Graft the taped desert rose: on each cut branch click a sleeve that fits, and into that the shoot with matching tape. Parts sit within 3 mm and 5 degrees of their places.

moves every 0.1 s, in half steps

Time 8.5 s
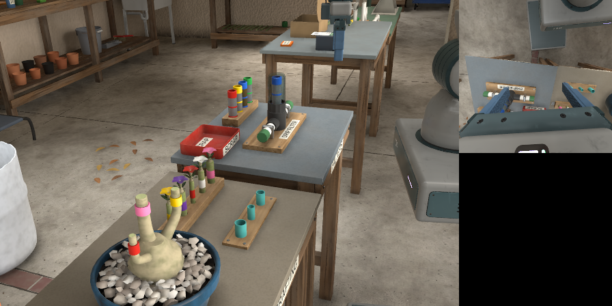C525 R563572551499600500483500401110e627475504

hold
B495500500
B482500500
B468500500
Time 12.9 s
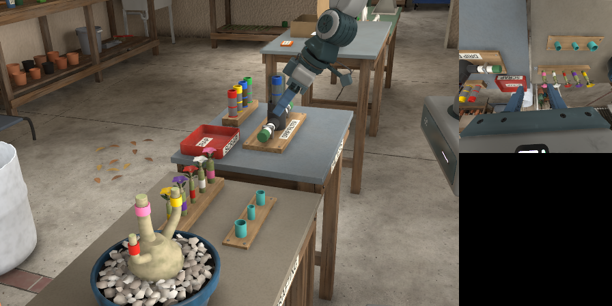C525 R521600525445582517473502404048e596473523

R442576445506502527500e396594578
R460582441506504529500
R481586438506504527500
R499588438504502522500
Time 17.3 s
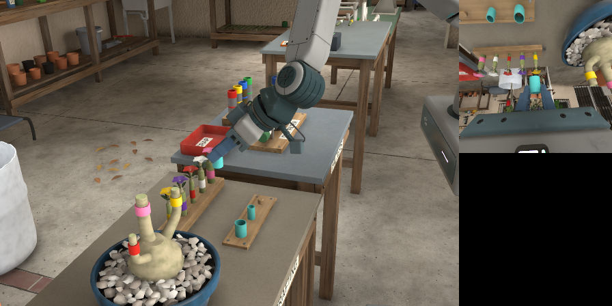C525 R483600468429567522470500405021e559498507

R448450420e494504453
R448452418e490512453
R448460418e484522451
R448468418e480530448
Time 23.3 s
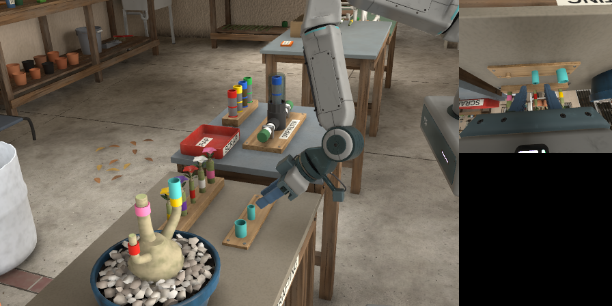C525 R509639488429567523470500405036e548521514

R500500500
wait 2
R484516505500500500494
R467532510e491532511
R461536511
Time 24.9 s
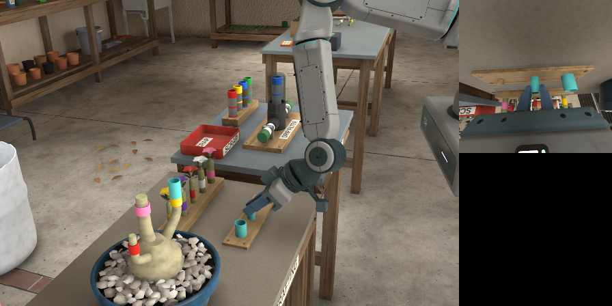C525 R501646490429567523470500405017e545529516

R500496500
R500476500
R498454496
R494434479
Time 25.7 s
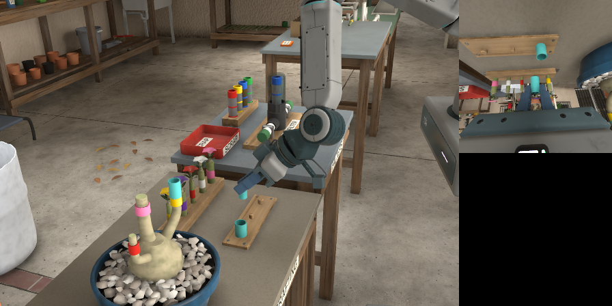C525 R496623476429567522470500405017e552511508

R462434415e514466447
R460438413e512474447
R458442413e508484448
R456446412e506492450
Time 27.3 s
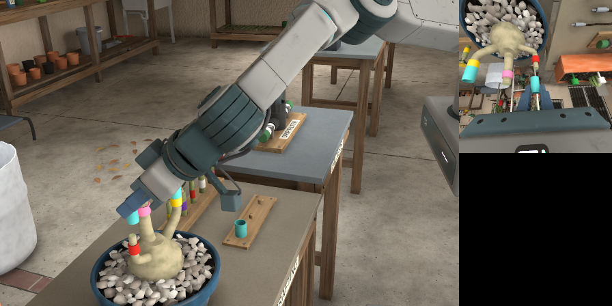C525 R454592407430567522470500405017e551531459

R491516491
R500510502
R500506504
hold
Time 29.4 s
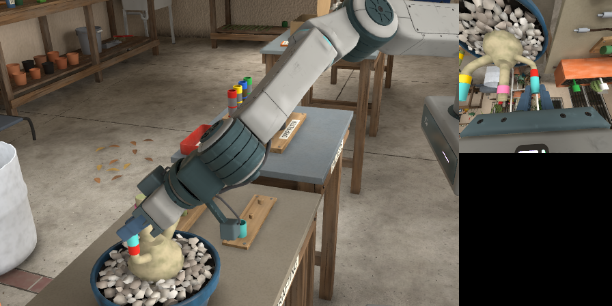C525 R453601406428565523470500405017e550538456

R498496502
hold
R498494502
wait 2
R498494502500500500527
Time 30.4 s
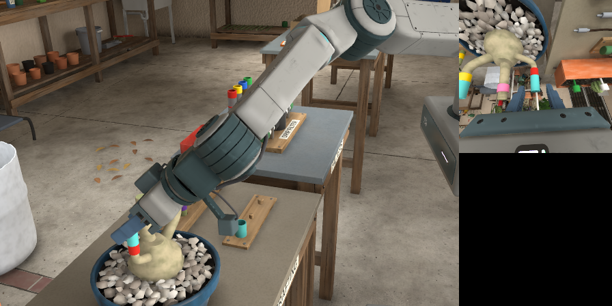C525 R452601406429567522470500405044e550537457

R525478494
R542468497
R556468506
R568484525
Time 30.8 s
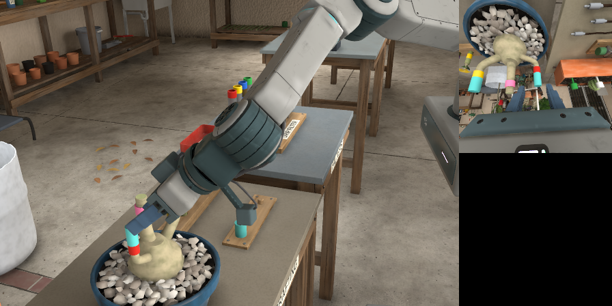C525 R459596406429567522470500405044e551527460

R578504550
R579522570e505436563
R574534578
R568542579
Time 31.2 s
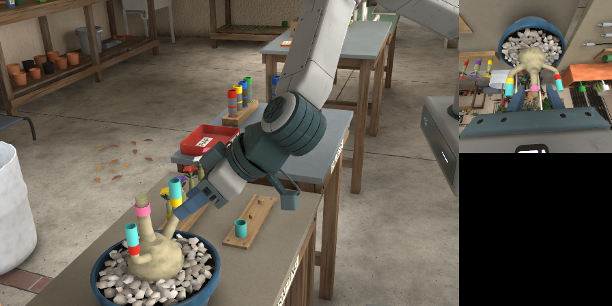C525 R477599419429566522470500405044e553513472

R564548581
R560552583
R554554584e497490542
R550556584e493498542
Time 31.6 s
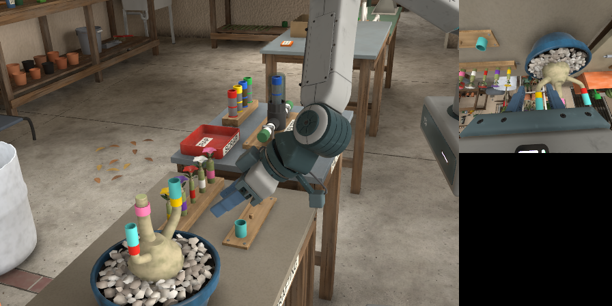C525 R489610436429567522470500405044e554508481

R548558582e489506539
R544560582e487514537
R540564583e483524539
R534566583
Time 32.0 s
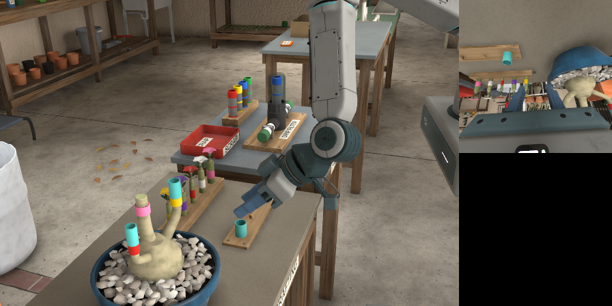C525 R499623454429567522470500405044e551511489

R530568580
R523566572
R512556557498500500500
R501538538
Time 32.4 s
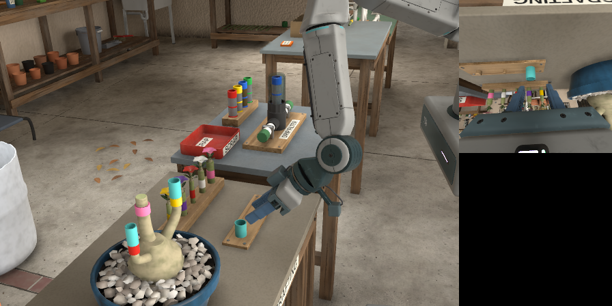C525 R503636469429567522470500405044e547519496

R499520518
R498506504
R498502500
hold
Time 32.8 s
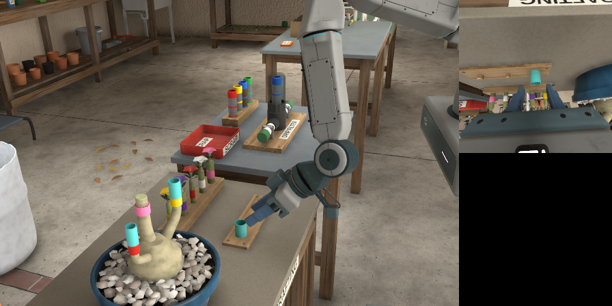C525 R503639471429567522470500405044e546521497

hold
hold
R482516505500500500494e493518508
R465530509e489532511
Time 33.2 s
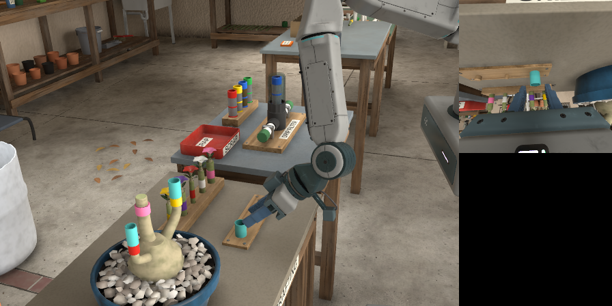C525 R501640471429567522470500405038e545523498

R461536513
R467530512
R482518505
R494506502
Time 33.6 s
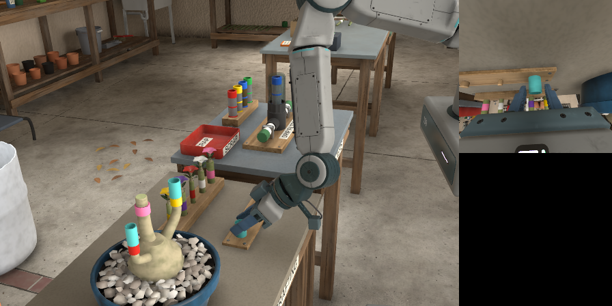C525 R494647474429567522470500405038e543529499

hold
hold
R500500500500500500462
hold
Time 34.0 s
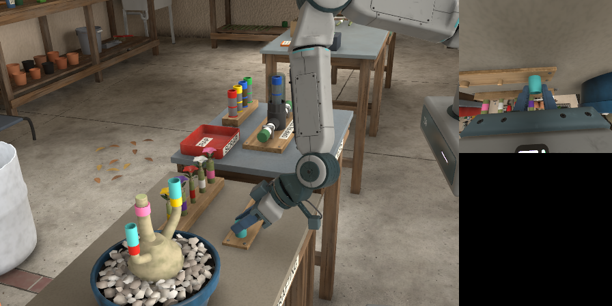C525 R494646474429567522470500405025e543529499

hold
hold
R500496500
R500480500
R498462498
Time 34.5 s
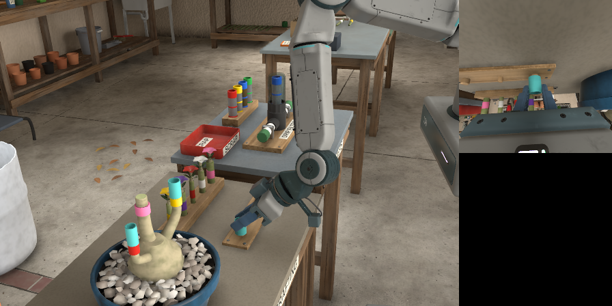C525 R494644474429567522470500405025e544527499

R494446494
R489436487e520446500
R480422478e527438494
R474410472e531432488
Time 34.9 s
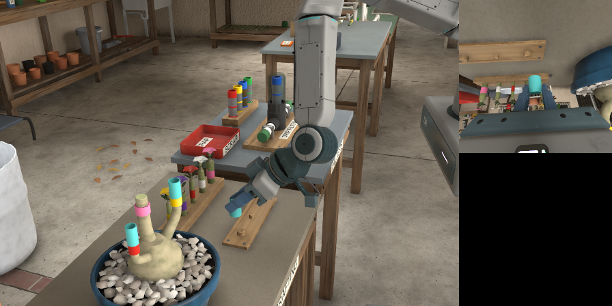C525 R491629470429567522470500405025e548516499

R469404464e535432483
R467406461e535440483
R463408457e532450480
R459410455e528458480
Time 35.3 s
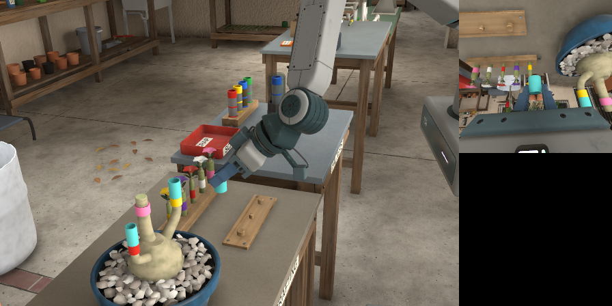C525 R484609461429567522470500405025e556503495

R458416449e522468478
R454420446502500500500e516480477
R450426442
R447432438
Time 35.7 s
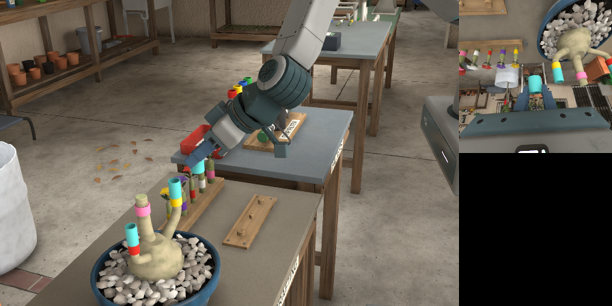C525 R474592450429567522470500405025e559498490

R441444431
R437454427
R436474423
R436490423
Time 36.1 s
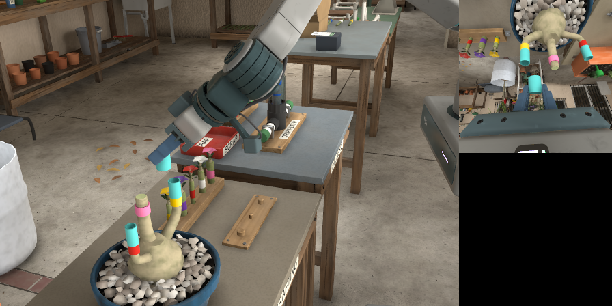C525 R461584434429567522470500405025e556504481

R447506434
R460516451
R478518476
R492518493
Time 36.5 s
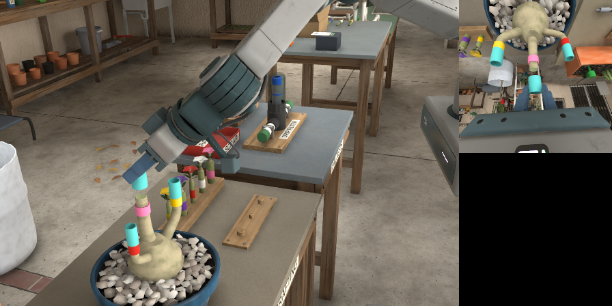C525 R454587425429567523470500405025e552516472

R500512500
hold
R500502500
hold
hold
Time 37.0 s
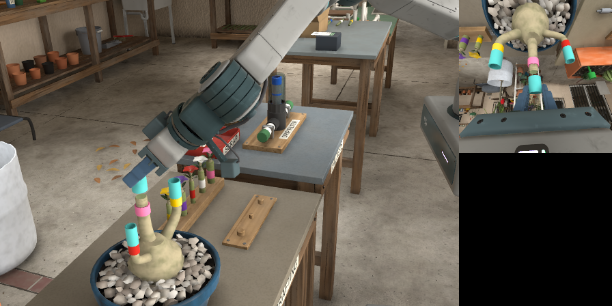C525 R454588425429567522470500405025e551517472

hold
R500510502
R500520502
R500522502
R500520500
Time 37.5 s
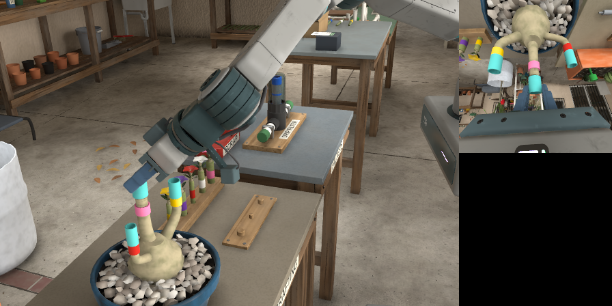C525 R453591425429567522470500405025e551518471

R500520500
R500524500
R500532500
R500536500
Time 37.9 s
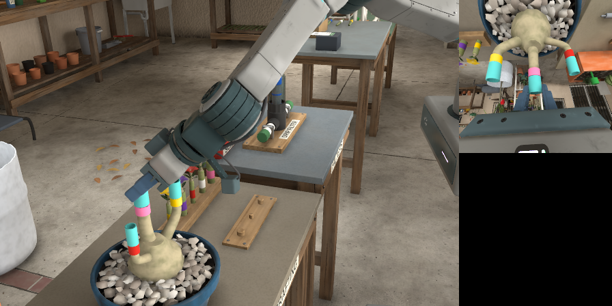C525 R454595425428566522470500405025e550520471

R500540500
R500542500
hold
hold
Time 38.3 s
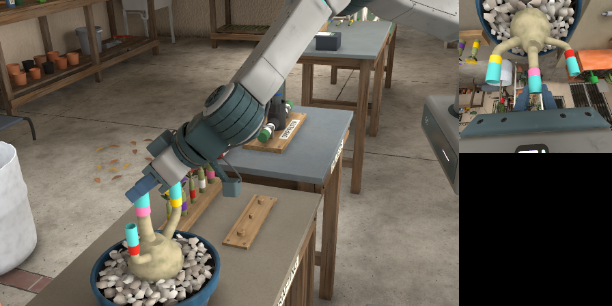C525 R454595425427564522470499405025e550521470

hold
R500520500
R500500500
R500496502
hold
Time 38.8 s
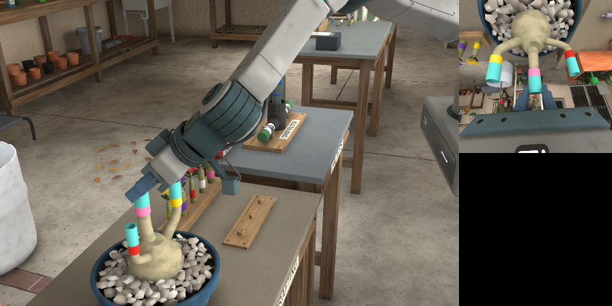C525 R454595425428566522470500405025e550520471

hold
R500494500500500498514
hold
hold
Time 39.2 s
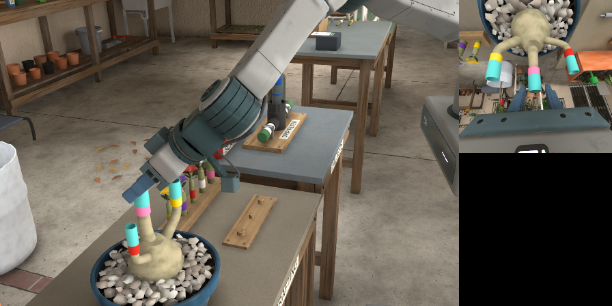C525 R453594425429567522470500405039e550520471

hold
R508494499
R525478494
R542466497
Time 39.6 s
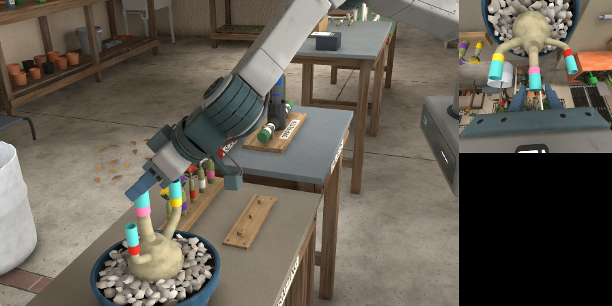C525 R456593425429567522470500405039e551517471

R555468510
R561482537e521442538
R565502565
R562522585
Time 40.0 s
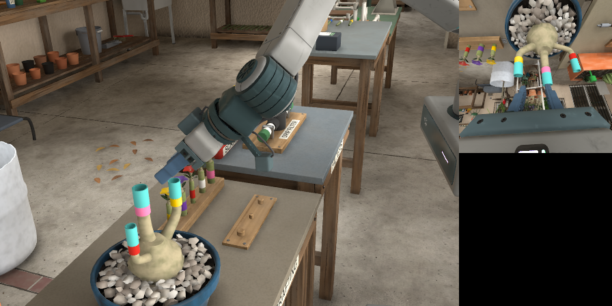C525 R468589431429567522470500405039e556505478

R555534594
R549540598
R543542599
R539546599e504488552
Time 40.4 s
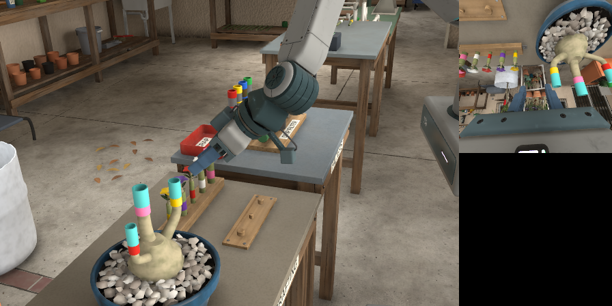C525 R479597452429567522470500405039e560497489

R535548601e500496554
R531550601e498502554
R529550600e496508554
R527552600e494514558
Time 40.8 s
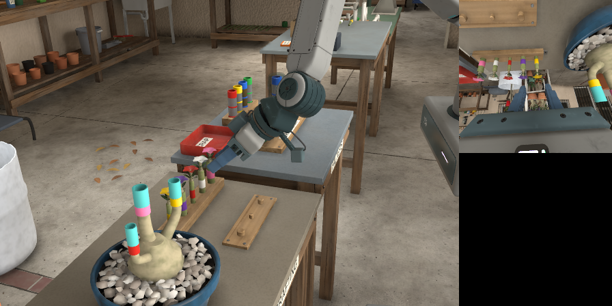C525 R486607473429567522470500405039e559497501

R523552600e491520562
R521552600e491526566
R516552602
R512552601498500500500
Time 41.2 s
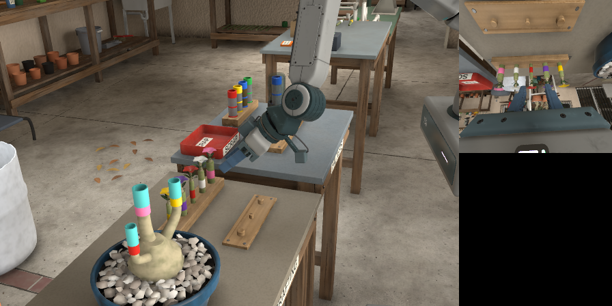C525 R490617492429567523470501405039e558502514

R506552601
R498552602
R490552602e500548574
R479544589
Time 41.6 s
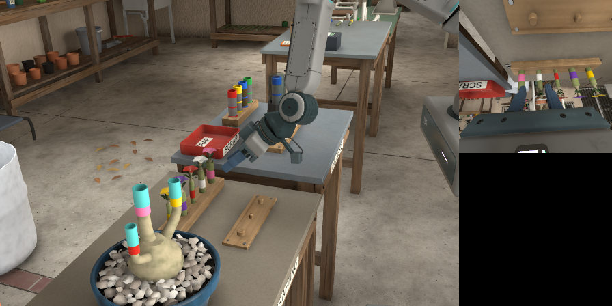C525 R490630517429567522470500405039e557511529

R473534570
R475522544
R485512519
R494504506
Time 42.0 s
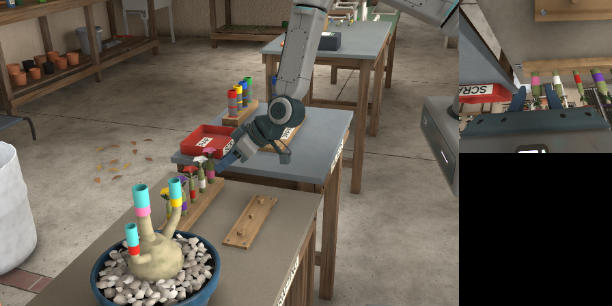C525 R485635527429567522470500405039e557517536

hold
hold
R500500500
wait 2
R484516505500500500494
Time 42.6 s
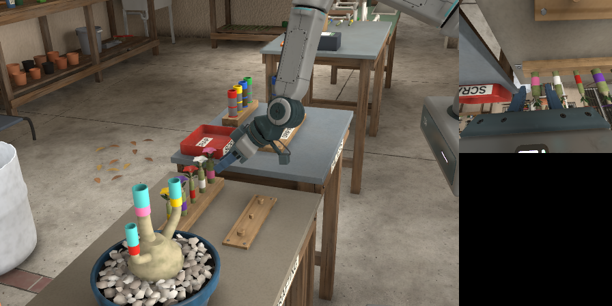C525 R484635527429567522470500405039e557517536

R465530509
R461536511
R467530510
R482516505
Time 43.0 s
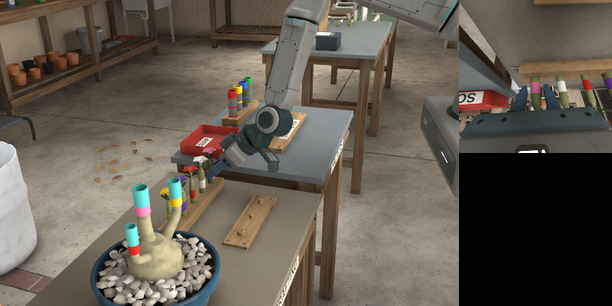C525 R478641529429567522470500405033e554524535

hold
R500500502
hold
hold
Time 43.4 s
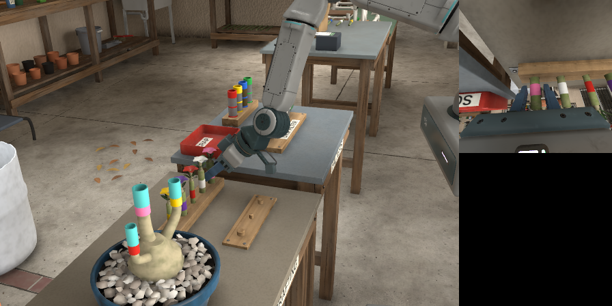C525 R476643530429567522470500405033e553525535

hold
R500498500500500502467
hold
hold
hold
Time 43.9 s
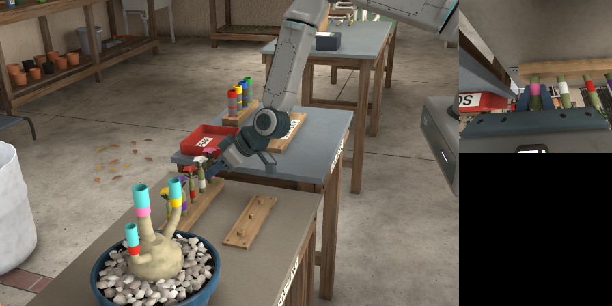C525 R476642530429567522470500405020e553525536

R500490498
R500468498
R506452502e516456497
R516446507e524450504
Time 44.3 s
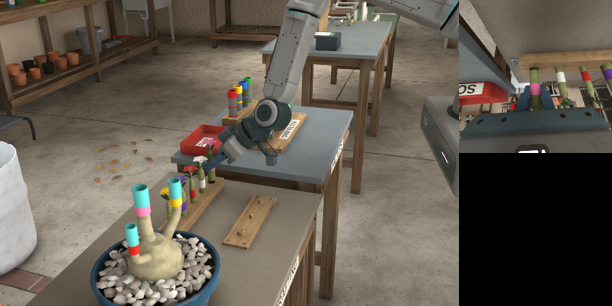C525 R477635530429567522470500405020e555520535

R524438504e530440500
R531422488e535424485
R527410464e535416465
R515412439e528420442
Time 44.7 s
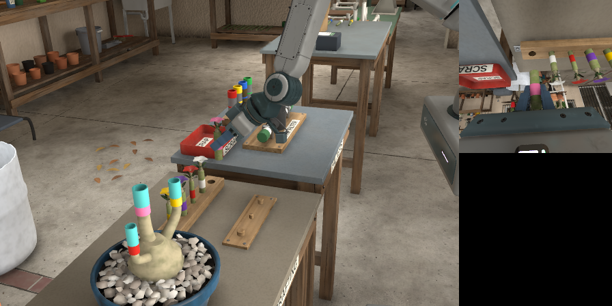C525 R482621527429567522470500405020e562505532

R500420422e522432427
R489428411e516444421
R483434406e514454419
R479440404502500498500e510464421
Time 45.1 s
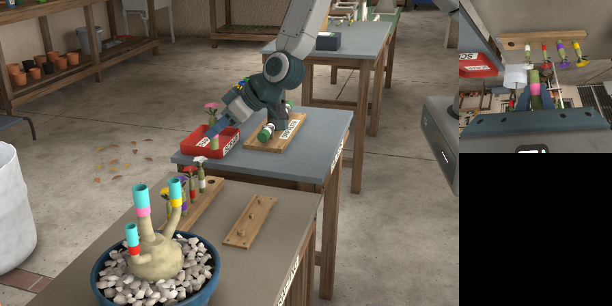C525 R481604506429567522470500405020e566492516

R475444404e510474425
R471448402e507482428
R470452399e503490434
R468456397e499498440
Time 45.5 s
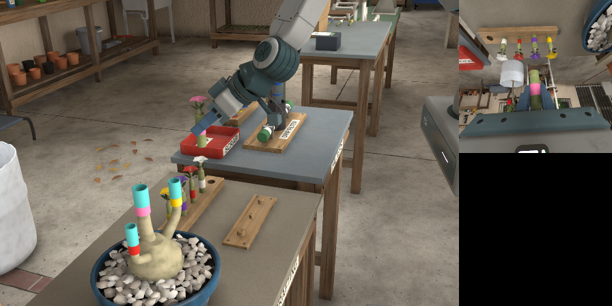C525 R475594487429567522470500404020e568488501

R466458399e494504445
R464462397e490512451
R464464397e485518455
R464468395e481526454
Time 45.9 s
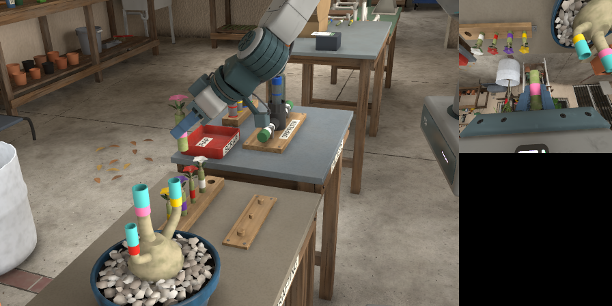C525 R468585465429567522470500405020e566490490

R462468397e477532454
R462472395
R460476395
R460482393
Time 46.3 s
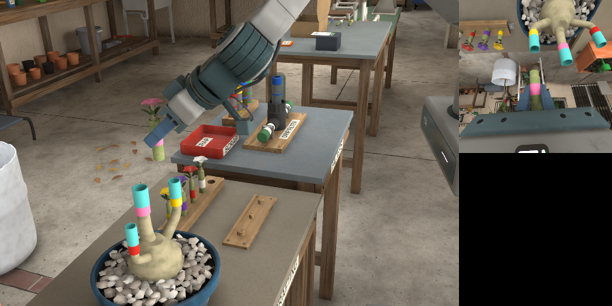C525 R460579443429567522470500405020e561498479

R465490403
R472498420
R482506448
R492514477
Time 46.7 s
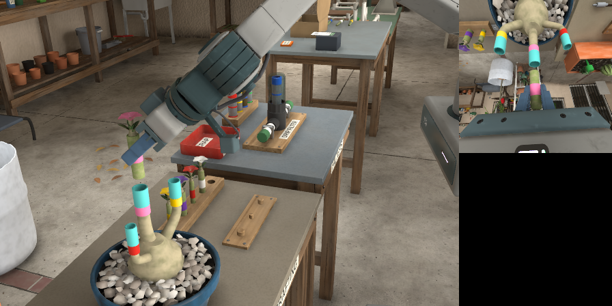C525 R454579425429567522470500405020e556509469

R498514496
R500508502
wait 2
R500500500
hold
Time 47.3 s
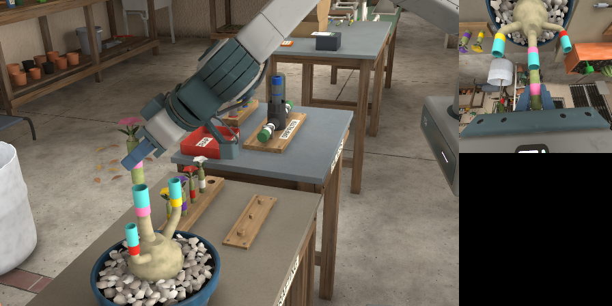C525 R454581425429567522470500405020e556511468

R500500500
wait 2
R500506500
R502512500
R502516500
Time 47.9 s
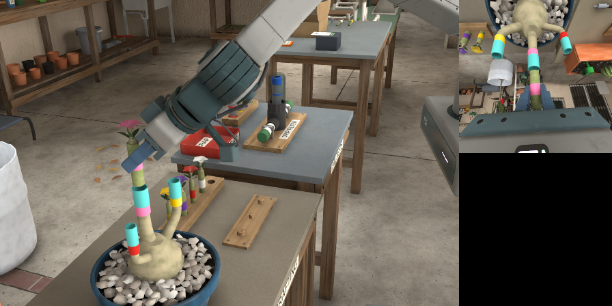C525 R454582425429567522470500405020e555511468

R500516500
R500522500
R500528500
R500532500
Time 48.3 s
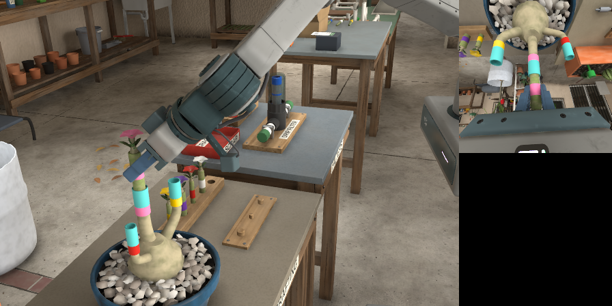C525 R454587425429567522470500405020e554513467

R502530500
R500530500
R500532500
R500532500
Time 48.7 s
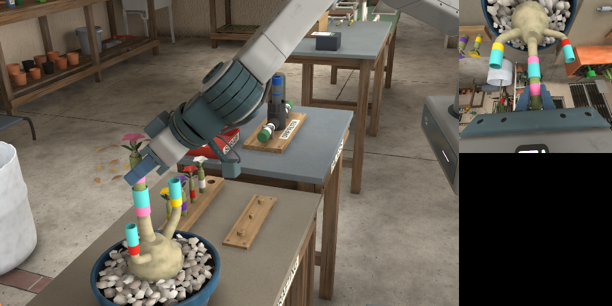C525 R454588425428565522470499405020e554514467

hold
hold
R500514500
R500498500
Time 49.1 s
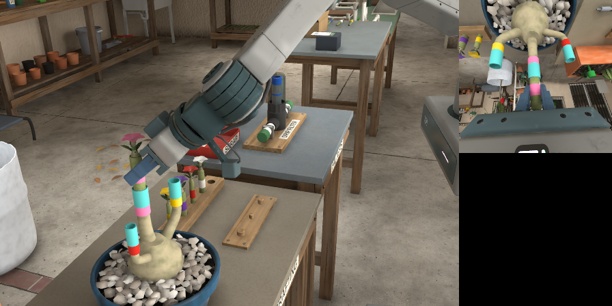C525 R454588425428566522470499405020e554514467

R500496500
R500494500
hold
hold
